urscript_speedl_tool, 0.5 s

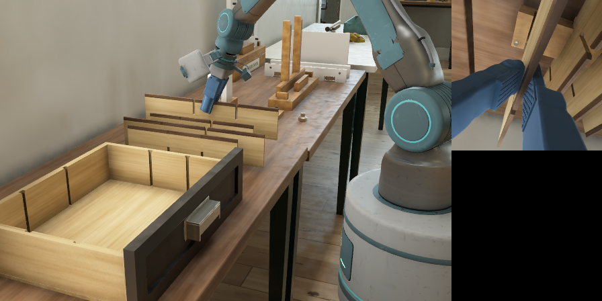R -51 413 1442, -31 94 13, -38 0 -93, 5. Base. Camera 1328, 0 35 94, 100 0 0

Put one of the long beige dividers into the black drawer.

speedl(in_tool([-0.046, 0.103, -0.174, 0.06, 0.01, 0.19]), a=5)
rq_move(255)
set_base([0.000, 0.000, 0.000])
